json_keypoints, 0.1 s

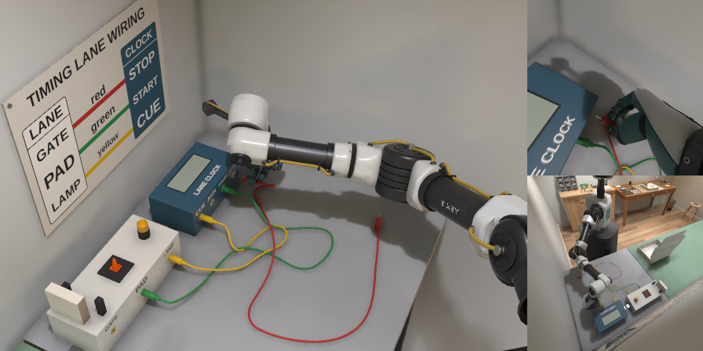R 336 -717 51, 18 17 -97, -66 -71 -25, 5, tips 15 36 124, 24 57 125, 6 56 125, -10 42 56, -22 42 51. Base. Camera 535 331 1052, -15 -72 -68, -98 20 1
{"arm": {"points": [314.1, -736.8, 167.5, 344.1, -707.7, 54.4, 327.6, -725.5, 48.2], "thumb": [15.2, 36.1, 124.0], "index": [24.3, 56.5, 125.3], "middle": [5.8, 55.7, 125.0], "ring": [-10.0, 42.3, 56.2], "little": [-21.7, 41.7, 50.9]}, "base": [0.0, 0.0, 0.000]}

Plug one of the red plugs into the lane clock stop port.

{"arm": {"points": [312.4, -737.8, 161.4, 345.8, -714.1, 48.2, 331.8, -727.4, 43.1], "thumb": [17.0, 53.9, 117.5], "index": [21.9, 48.7, 122.3], "middle": [5.4, 47.0, 120.9], "ring": [-10.5, 41.9, 56.7], "little": [-21.0, 40.9, 51.5]}}
